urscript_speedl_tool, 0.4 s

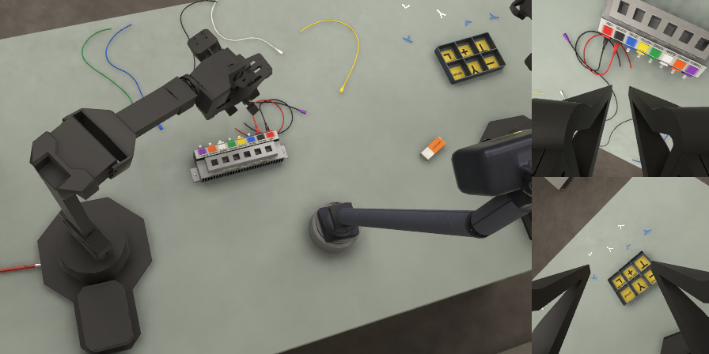R 679 1058 789, -17 78 60, 91 35 -20, 66. L 92 1130 583, 16 97 17, -78 23 -59, 18. Camera 2057, 12 93 35, 99 -13 0

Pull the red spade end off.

speedl(in_tool([0.000, 0.000, 0.000, 0.00, 0.00, 0.00]), a=5) # right
rq_move(0) # right
speedl(in_tool([0.055, -0.073, 0.084, -0.20, 0.08, 0.87]), a=5) # left
rq_move(186) # left
